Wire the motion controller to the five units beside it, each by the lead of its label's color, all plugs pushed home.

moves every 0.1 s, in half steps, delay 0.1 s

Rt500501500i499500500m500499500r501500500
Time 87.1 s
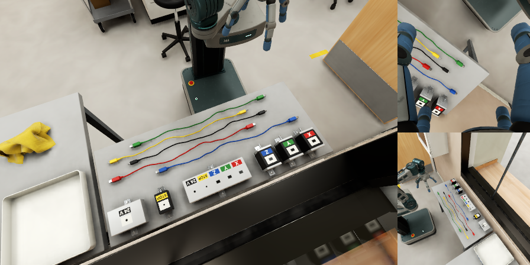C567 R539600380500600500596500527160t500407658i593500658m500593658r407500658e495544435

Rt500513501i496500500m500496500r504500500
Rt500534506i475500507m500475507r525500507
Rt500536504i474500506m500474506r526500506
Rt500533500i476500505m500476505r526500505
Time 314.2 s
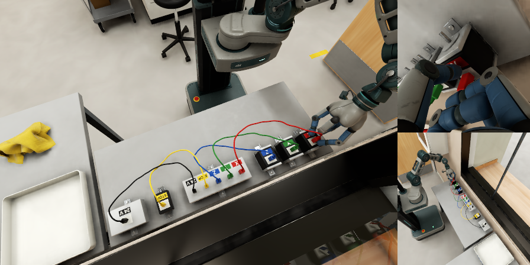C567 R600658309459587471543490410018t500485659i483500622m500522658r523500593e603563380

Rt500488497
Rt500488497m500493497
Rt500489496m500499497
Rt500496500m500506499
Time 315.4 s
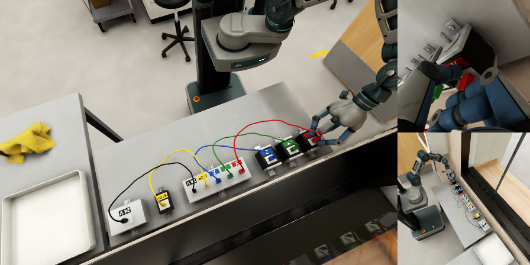C567 R600658309459587471543490410021t500484659i483500622m500524658r523500593e603563380

R504502500500500498500t500488497m500493499
R506498503504500496500t500489496
R513494509507500489500t500491498m500494498
R517490514511500485500t500501502m500494497
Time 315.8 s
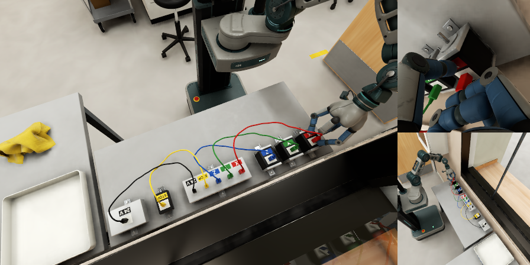C567 R601658309461588472543490410032t500471654i483500622m500522659r523500593e602562380

R517484529514500481500t500506503m500495496
R508480541514500481500m500498497
R495478555511500485500t500504501m500503500
R480476564m500505502
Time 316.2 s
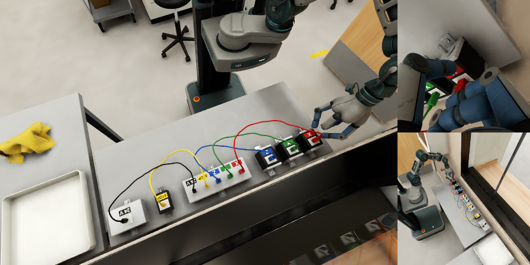C567 R604656315472594480542493409023t500474657i483500622m500517655r523500593e598558383

R462472568498500502500
R446468569495500509500e475472579
R434464566491500515500
R430462563490500517500
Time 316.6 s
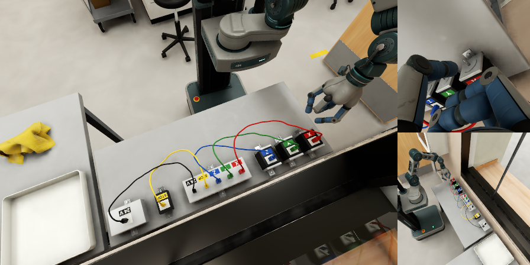C567 R597650329472594479542492409026t500476657i483500622m500521657r523500593e592551397

R435466552490502517500
R446472541489502515500
R462480528493500513500
R477488516497500508500
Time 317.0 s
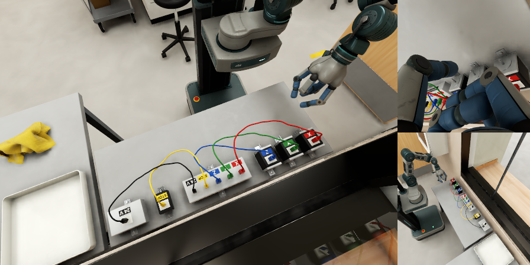C567 R583642341462588471543489410027t500476657i483500622m500522657r523500593e586546413

R488496505
hold
R500500500
hold
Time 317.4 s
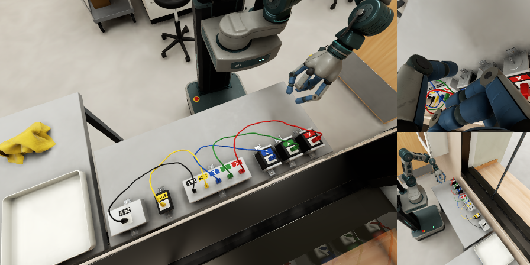C567 R581641342460587471543489410027t500476657i483500622m500522657r523500593e585546414

hold
hold
hold
hold
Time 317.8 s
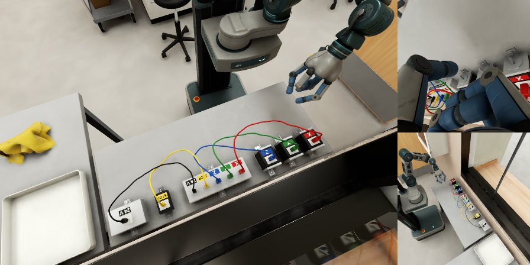C567 R581641342460587471543490410027t500476657i483500622m500522657r523500593e586546414

hold
hold
hold
hold
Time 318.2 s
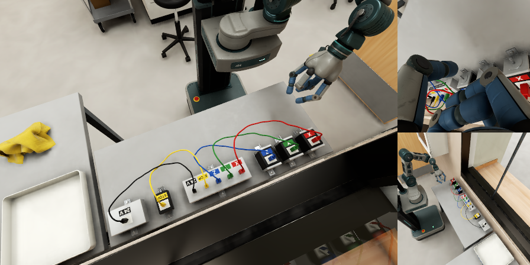C567 R581641342460587471543490410027t500476657i483500622m500522657r523500593e586546414

done
